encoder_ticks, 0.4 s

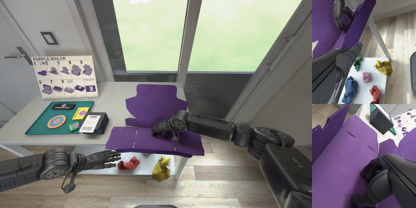R joints 58 34 -86 95 70 -42 -13, 473 -20 815, 0 0 -100, 32 95 0, 41, tips 13 12 105, 17 66 106, 3 66 105, -10 66 102, -24 68 92. L joints 73 86 -117 135 56 -30 11, 288 234 843, -15 -1 -99, -66 74 9, 25, tips 47 -87 62, 23 -121 81, 3 -129 85, -15 -121 82, -34 -103 71. Torso joints 742. Base. Head 0 45. Camera 130 1 1415, 71 0 -71, 0 -100 0
2709,2431,1072,3124,2845,1567,1906,41,13,12,105,17,66,106,3,66,105,-10,66,102,-24,68,92,2879,3031,721,3587,2690,1711,2179,25,47,-87,62,23,-121,81,3,-129,85,-15,-121,82,-34,-103,71,742,0,0,2048,2047,2560

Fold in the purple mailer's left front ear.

2702,2424,1065,3107,2841,1569,1901,38,14,17,104,17,67,106,3,68,106,-10,65,102,-24,68,92,2884,3015,726,3561,2721,1709,2151,25,47,-87,62,23,-121,81,3,-129,85,-15,-121,82,-34,-103,71,741,0,0,2048,2047,2559
